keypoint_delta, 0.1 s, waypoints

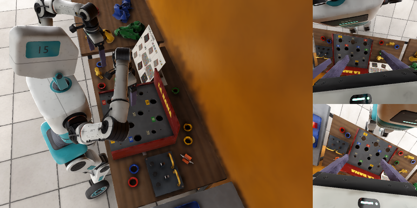R -94 918 672, 0 100 0, -55 0 83, 128. L -254 868 872, 0 100 0, -56 0 83, 128. Base. Camera 1400, 5 83 56, 100 -6 0

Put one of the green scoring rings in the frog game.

R498500498501500500501500500 L499499498501500501501501501 B521501539
